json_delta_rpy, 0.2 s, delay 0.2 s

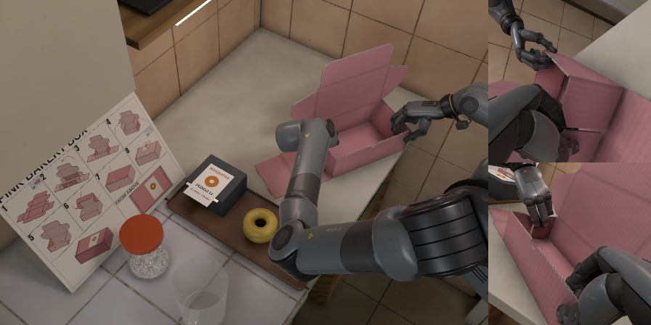R 489 -223 955, 3 27 -96, 86 48 16, 10, tips 19 35 121, 25 58 122, 6 65 123, -13 40 59. L 589 -3 944, 50 -20 -84, 26 96 -7, 0, tips 15 -41 122, 24 -55 124, 6 -53 124, -14 -43 57. Base. Camera -93 638 1995, 54 -32 -78, -50 -86 1

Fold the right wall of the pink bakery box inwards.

{"right": {"grip": 0.15, "thumb": {"thumb_x": -0.1, "thumb_y": -6.8, "thumb_z": 0.4}, "index": {"index_x": 0.1, "index_y": 2.9, "index_z": -0.1}, "middle": {"middle_x": 0.0, "middle_y": 3.0, "middle_z": 1.4}}}
